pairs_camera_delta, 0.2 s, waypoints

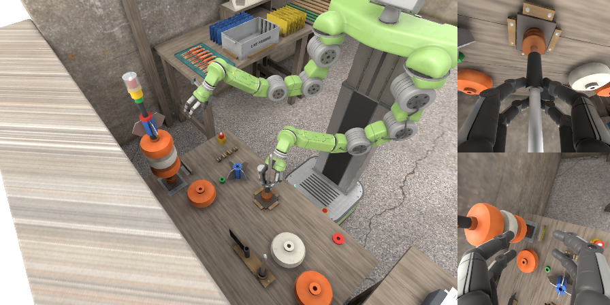R -174 -204 1280, -51 62 60, 49 -36 79, 62, tips 18 -39 146, 18 39 146, -18 39 147, -18 -39 147. L 182 149 1252, -33 88 35, 75 47 -47, 21, tips 19 19 147, 18 -18 147, -18 -8 143, -18 7 143. Base. Camera 1235, -6 -63 -77

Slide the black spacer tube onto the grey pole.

R: position x=+0 y=+0 z=+0 grip=+1 thumb thumb_x=+0 thumb_y=+0 thumb_z=+0 index index_x=+0 index_y=+0 index_z=+0 middle middle_x=+0 middle_y=+0 middle_z=+0 ring ring_x=+0 ring_y=-1 ring_z=+0 | L: position x=+1 y=+15 z=+19 rotation rx=+0.1 ry=-0.1 rz=+0.3 grip=-15 thumb thumb_x=+0 thumb_y=-6 thumb_z=-2 index index_x=-1 index_y=+6 index_z=-2 middle middle_x=+0 middle_y=-4 middle_z=+2 ring ring_x=+0 ring_y=+4 ring_z=+2 | base forward=+0 left=+0 turn_left=+0.0
